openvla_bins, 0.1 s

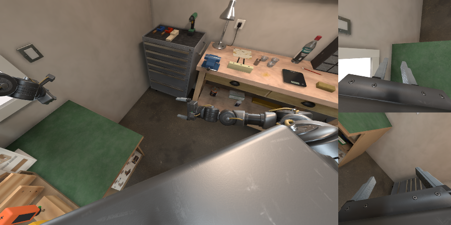R 63 -31 730, -80 -20 57, -11 -88 -46, 110. L -646 -100 610, -46 -6 89, 54 77 33, 36. Base. Head -21 55. Camera 766, 0 -57 -82

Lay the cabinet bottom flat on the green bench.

128 128 128 128 128 128 255 128 128 128 128 128 128 83 140 128 141 128 128
